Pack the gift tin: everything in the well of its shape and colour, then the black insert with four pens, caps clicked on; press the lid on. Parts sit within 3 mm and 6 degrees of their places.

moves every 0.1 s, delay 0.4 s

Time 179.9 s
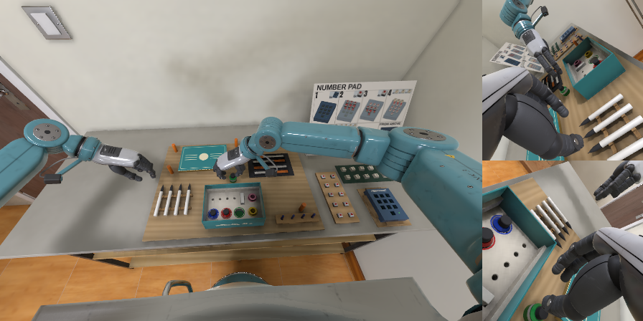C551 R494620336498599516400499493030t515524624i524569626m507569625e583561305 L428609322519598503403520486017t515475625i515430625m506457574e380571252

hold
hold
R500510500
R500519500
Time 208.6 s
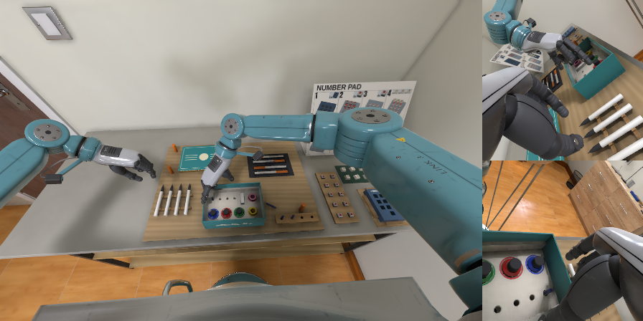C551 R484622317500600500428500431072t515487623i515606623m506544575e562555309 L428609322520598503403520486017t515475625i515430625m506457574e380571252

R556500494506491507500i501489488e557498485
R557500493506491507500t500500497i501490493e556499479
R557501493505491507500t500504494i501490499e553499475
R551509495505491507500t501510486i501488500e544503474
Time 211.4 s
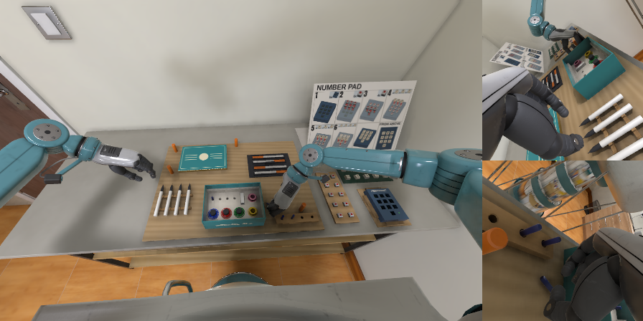C551 R531642313470594517451500413007t518531606i518563608m507543575e606565292 L428609322520598503403520486017t515475625i515430625m506457574e380571252

R500505500
hold
Rt500503500i500497501
Rt500505500i500496501
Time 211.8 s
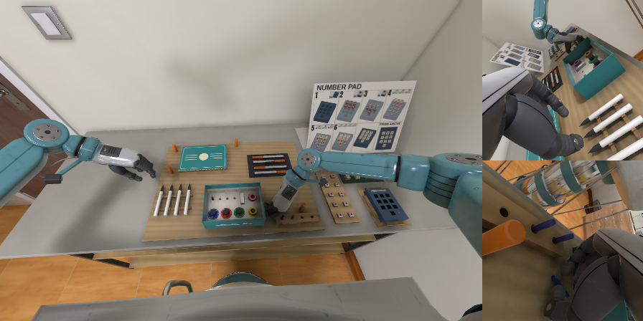C551 R531646313470594517450500413007t518531606i518563608m507543575e604567292 L428609322520598503403520486017t515475625i515430625m506457574e380571252

hold
Ri500496500
Ri500495500
Rt500501500
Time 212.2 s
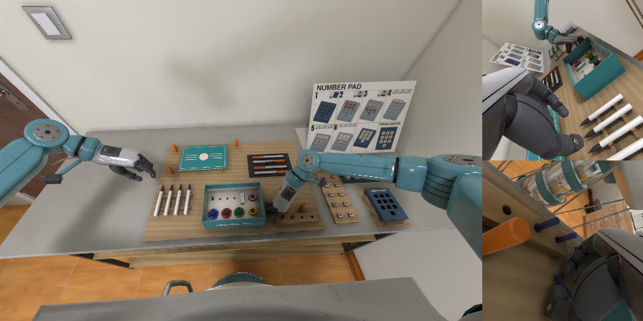C551 R530646313470594517450500413005t517533606i518562607m507543575e604567292 L428609322520598503403520486017t515475625i515430625m506457574e380571252

Rt500501500
Rt500502500i500496500
Rt500502500
Rt500502500i500496500
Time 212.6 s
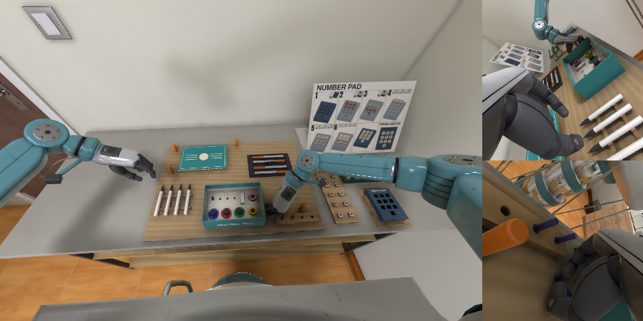C551 R530646313470594517450500413000t518536606i518559607m507543575e604567292 L428609322520598503403520486017t515475625i515430625m506457574e380571252

Rt500502500i500496500
Rt500502500
Rt500501500i500496500
Rt500500499i500499499m500500499
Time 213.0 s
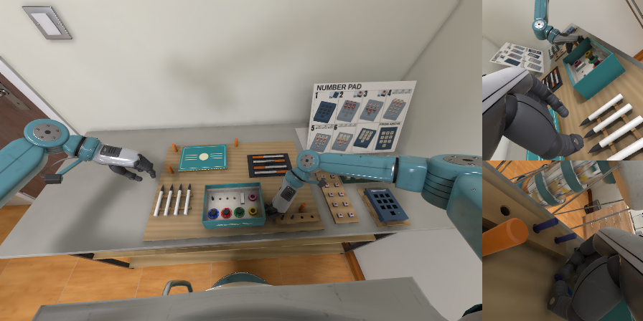C551 R530646313470594517450500413000t517538606i518557607m507543575e604567292 L428609322520598503403520486017t515475625i515430625m506457574e380571252

Rt501502498i501497498m500500497
hold
Rm500500497
Rt500502499m500500497
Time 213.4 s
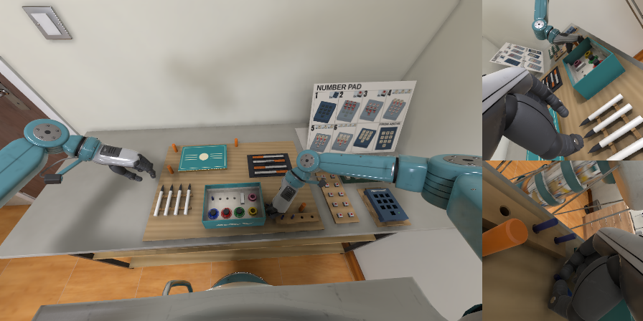C551 R530646313470594517450500413000t517538606i519557608m507543574e604567292 L428609322520598503403520486017t515475625i515430625m506457574e380571252

Rm500500497
Rm500500497
Rm500500497
R502501501m500500497
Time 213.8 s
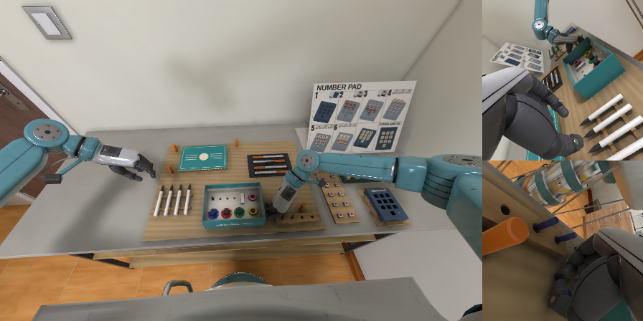C551 R530646313470594517450500413000t518538606i519557607m507544571e604567292 L428609322520598503403520486017t515475625i515430625m506457574e380571252

R502499501m500500497
R501496501m500501498
R500493500i500498499e502493502
R500492500t500501500i500499500m500500501
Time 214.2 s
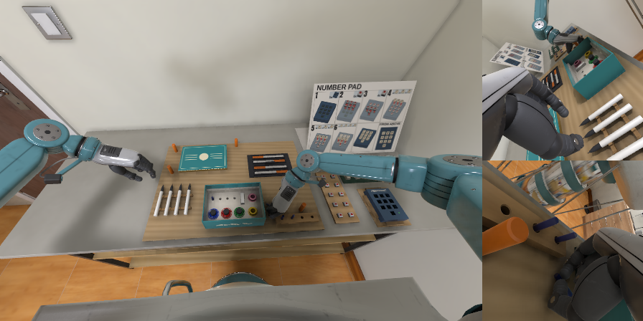C551 R530646313470594517450500413000t518539606i519557607m507544567e604567292 L428609322520598503403520486017t515475625i515430625m506457574e380571252

R500493500
R500494500m500500502
R500496500m500500502
hold
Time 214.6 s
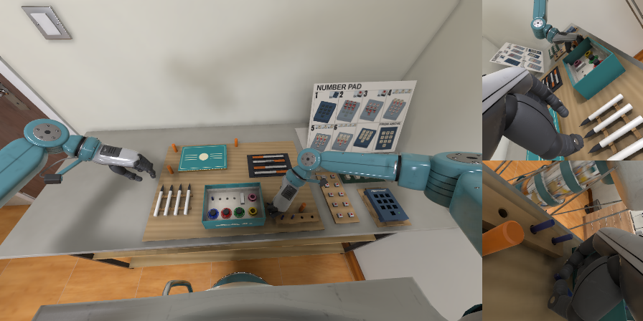C551 R531643313470594517450500413000t518538606i519557607m507544565e605565292 L428609322520598503403520486017t515475625i515430625m506457574e380571252

hold
R500498500
R500489500
R500480500500502500500i500498499
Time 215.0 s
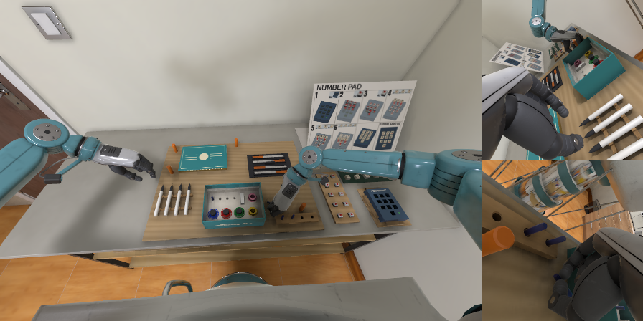C551 R531642313470594517450500413000t518538606i519557607m507544567e606564292 L428609322520598503403520486017t515475625i515430625m506457574e380571252

R501480500498506498500
R502484499496510495500
R503489498494513493500
R504493499493515493500
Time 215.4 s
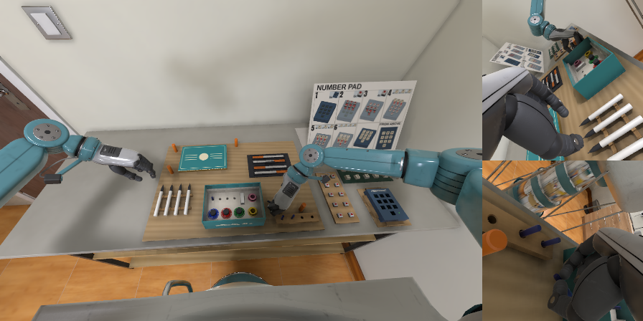C551 R531637313471594517449500414000t518538606i519556607m507544568e607562292 L428609322520598503403520486017t515475625i515430625m506457574e380571252

R504494499493516493500e503490501
R504494499493516493500
R504494499493516493500
R505495499492516494500
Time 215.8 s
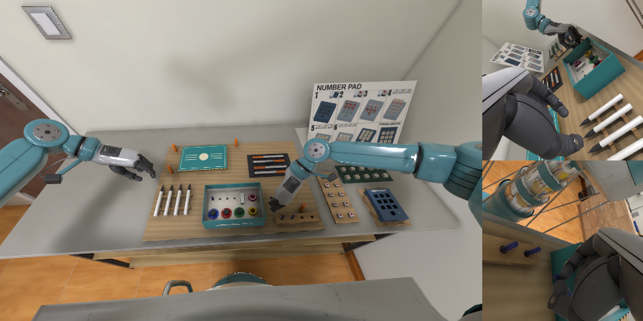C551 R532632312482597514435499424000t518538606i519556607m507544568e609558292 L428609322520598503403520486017t515475625i515430625m506457574e380571252

R504494499491516494500
R504494499491516495500
R504494499492516495500
R505494500491516496500
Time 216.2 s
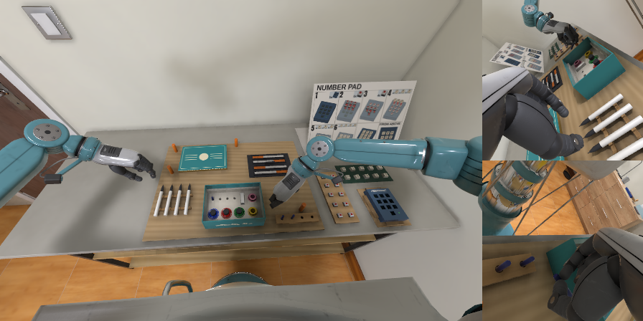C551 R535630312495600507419499442000t518538606i519556607m507544568e611555292 L428609322520598503403520486017t515475625i515430625m506457574e380571252

R505495500491516496500
R506495500491516497500e505494497
R506495500490515498500e505494497
R506495500490515498500
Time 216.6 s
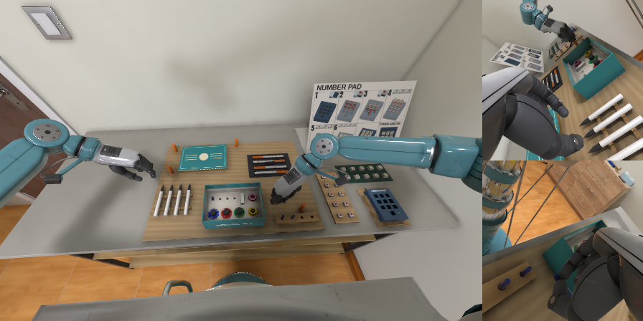C551 R537627311502600494407500463000t518538606i519556607m507544568e612553291 L428609322520598503403520486017t515475625i515430625m506457574e380571252

R506495500490516498500
R506496499490516499500
R507498499490516501500
R509500499490516501500
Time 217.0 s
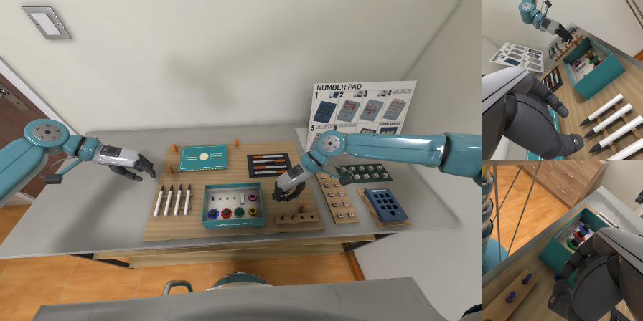C551 R539625310503598479401500485000t518538606i519556607m507544568e614551290 L428609322520598503403520486017t515475625i515430625m506457574e380571252

R509501499490516501500
R509501498490516502500
R509501498491516502500
R509501498491516502500
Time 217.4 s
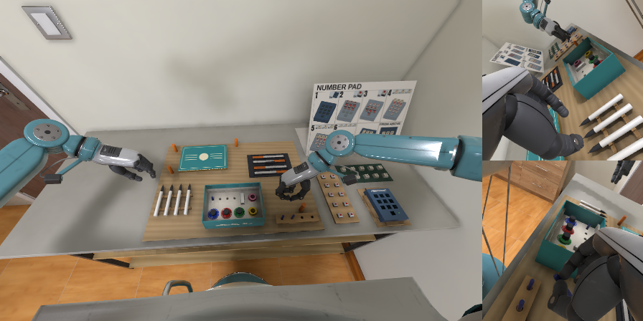C551 R542624310497593465400500509000t518538606i519556607m507544568e618551286 L428609322520598503403520486017t515475625i515430625m506457574e380571252

R509501498490516503500
R510501498491516504500e509499487
R510501498491516505500
R510501498492516506500
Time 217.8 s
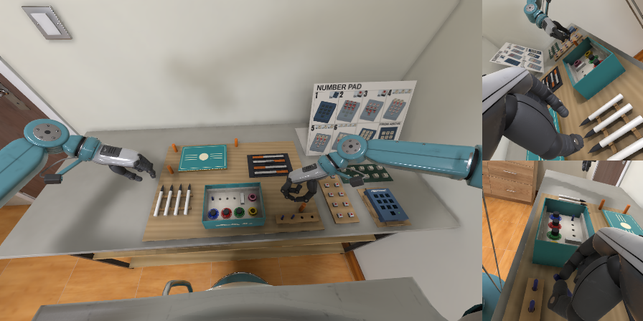C551 R545624308485587454406501533000t518538606i519556607m507544568e622552281 L428609322520598503403520486017t515475625i515430625m506457574e380571252

R510501498492516506500
R510501497492516506500
R509501497492516506500
R509501496492516506500
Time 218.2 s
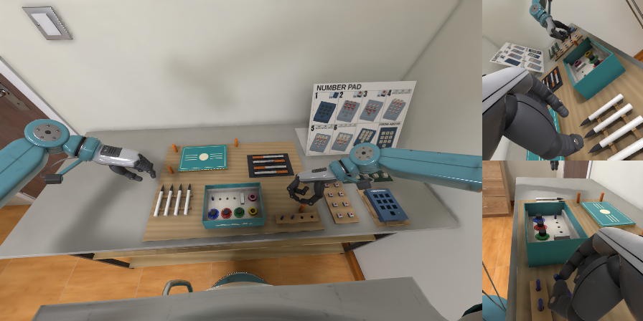C551 R549624307467579448416500554000t518538606i519556607m507544568e626552274 L428609322520598503403520486017t515475625i515430625m506457574e380571252

R510501497493516507500
R510502497495516508500
R510502496495516509500
R509501495495515509500e506507478
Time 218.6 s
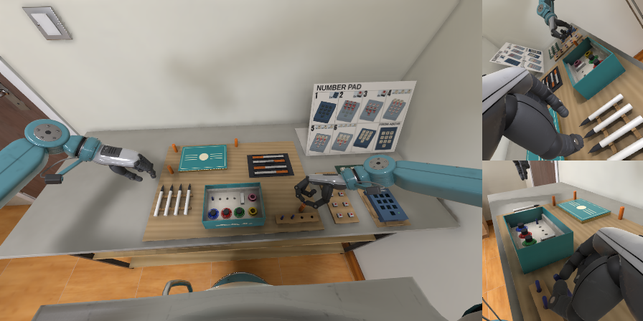C551 R552624306448569450431501572000t518538606i519556607m507544568e630553267 L428609322520598503403520486017t515475625i515430625m506457574e380571252

R507501496495513508500e505511476
R506502497496511506500e503512477
R506502497497510505500e502512478
R505503497497510506500e501513476
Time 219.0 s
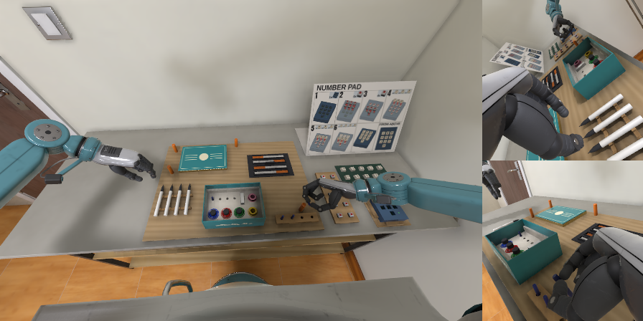C551 R555624305430558459450500586000t518538606i519556607m507544568e633554258 L428609322520598503403520486017t515475625i515430625m506457574e380571252

R504504497498510507500e499517475
R505504498498511506500e497518474
R505505497498512507500e495520470
R506506496498514509500e491524465
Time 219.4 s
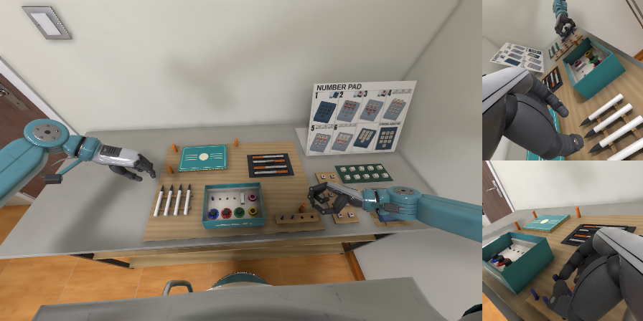C551 R558624304419549468463501593000t518538606i519556607m507544568e634559249 L428609322520598503403520486017t515475625i515430625m506457574e380571252

R507508496498516510500e488525463
R507509496498516509500e485524465
R505513497499512506500e484524473
R502519498500507504500e483524483
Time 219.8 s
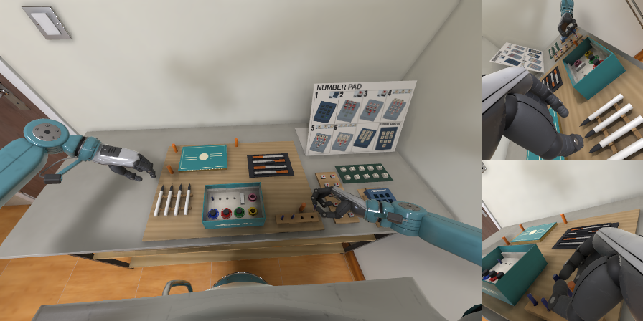C551 R559626304410539482480501598000t518538606i519556607m507544568e632568236 L428609322520598503403520486017t515475625i515430625m506457574e380571252

R500516499e487518492
Re494508498
hold
hold
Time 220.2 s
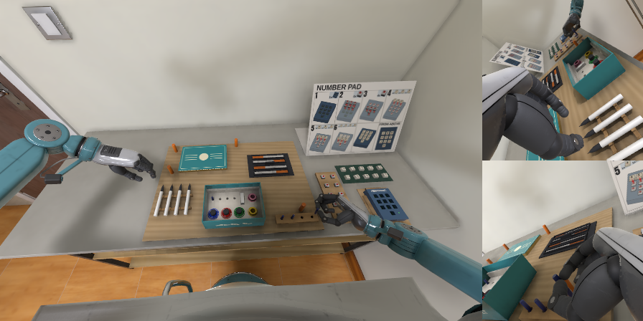C551 R562631303405530498498502600000t518538606i519556607m507544568e626578224 L428609322520598503403520486017t515475625i515430625m506457574e380571252

R500502501
R500505501e495506499
R500506501e493509498
R500505500e494507498
R500504500
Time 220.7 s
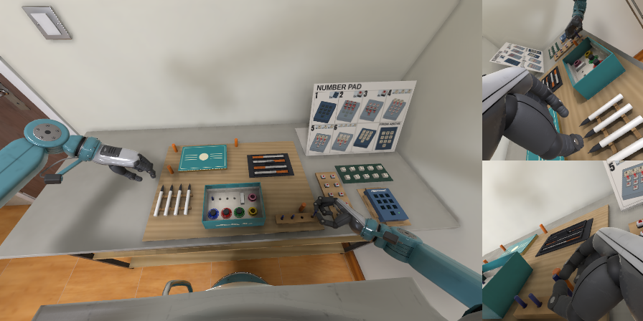C551 R561633303404529498498501600000t518538606i519556607m507544568e624580224 L428609322520598503403520486017t515475625i515430625m506457574e380571252

hold
hold
hold
hold
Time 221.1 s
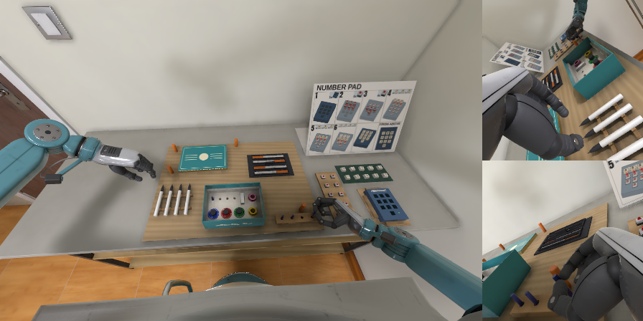C551 R561636303404529498498501600000t518538606i519556607m507544568e622583223 L428609322520598503403520486017t515475625i515430625m506457574e380571252

R499501500e497504497
R499504500e495507497
R500505500e494507497
R500503500
hold
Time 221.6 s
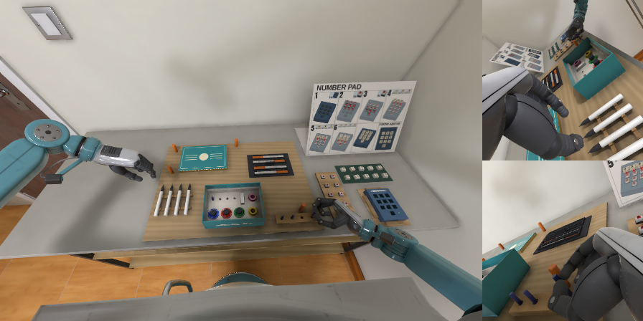C551 R561636303404529498498501600000t518538606i519556607m507544568e621584223 L428609322520598503403520486017t515475625i515430625m506457574e380571252

hold
hold
R501501500
R502503500
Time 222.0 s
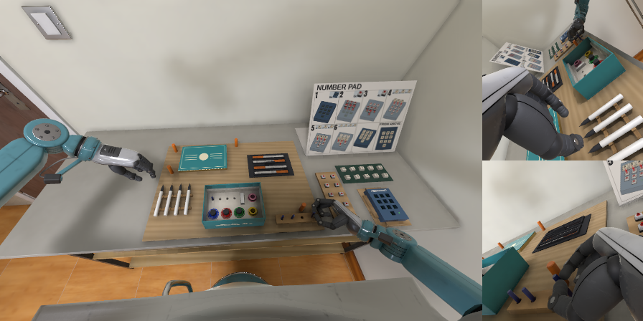C551 R561637303404529498498501600000t518538606i519556607m507544568e620586222 L428609322519598503403520486017t515475625i515430625m506457574e380571252

R502504500e494506497
R501504499i500499500e493507497
R500503499t500501500
Rt500499500i500501500
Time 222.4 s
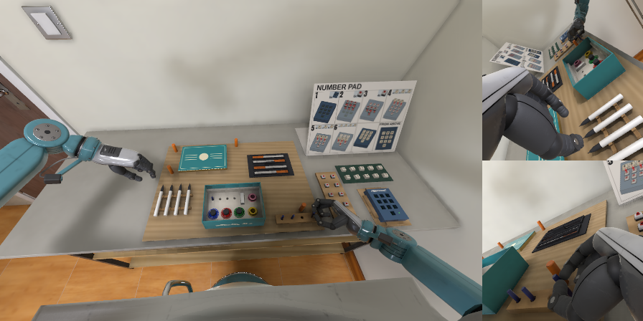C551 R561638303404529498498501600000t518538606i519556607m507544568e620586222 L428609322520598503403520486017t515475625i515430625m506457574e380571252

Rt500498500i500502500
Rt500497500i500503500
Rt500494500i499506500m500500502
Rm500500504
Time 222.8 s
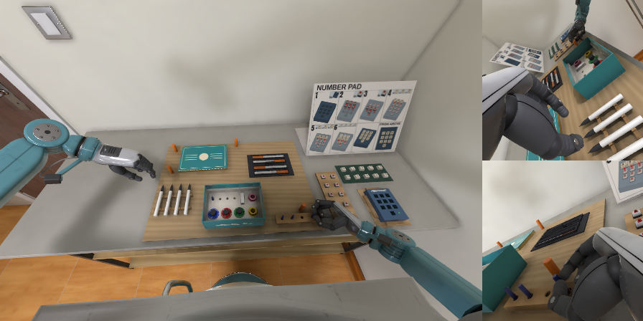C551 R562639303404529498498501600000t518538606i519556608m507544568e618588221 L428609322520598503403520486017t515475625i515430625m506457574e380571252

Rt500496500m500500505
Rt500498500m500500502
Rm499500502
Rm499500502
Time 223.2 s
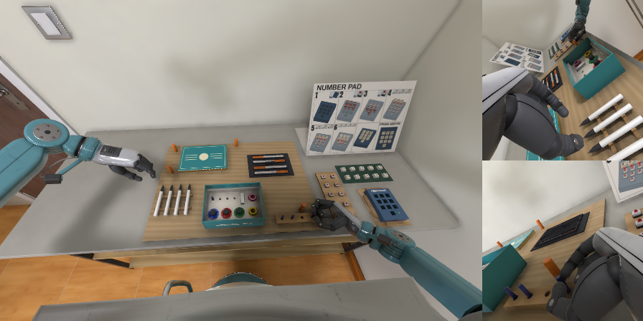C551 R562639303404529498498501600005t518533606i518562607m507544569e618588221 L428609322520598503403520486017t515475625i515430625m506457574e380571252

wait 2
R506496501m500500501e499500497
R510492501e499499495
R508485500e501496492
R503480500e503494491
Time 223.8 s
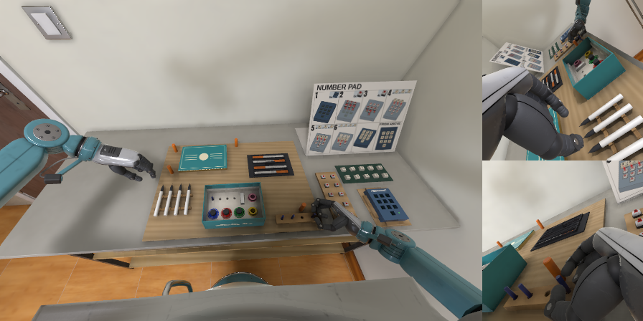C551 R562639303404529498498501600007t517531606i518563608m506544574e618588221 L428609322520598503403520486017t515475625i515430625m506457574e380571252

R500479500e505492493
R500481500
R500488500
hold
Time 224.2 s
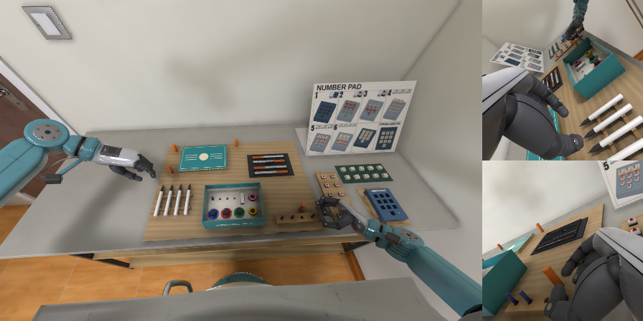C551 R565633303404529498498501600007t517531606i518563608m506543574e618586218 L428609322520598503403520486017t515475625i515430625m506457574e380571252

hold
hold
Rt500499501i499501502
Rt501492509i498509511
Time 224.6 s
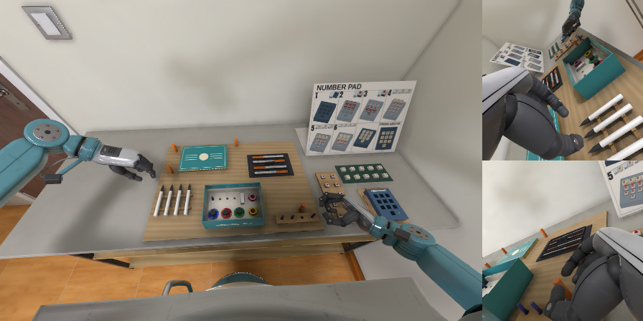C551 R564628303404529498498501600007t517531606i518563608m506543574e620583217 L428609322520598503403520486017t515475625i515430625m506457574e380571252

Rt501480517i497525517
Rt499465516i497534514
Rt498466509i500529506
Rt498476501
Rt498489498i501507498
hold
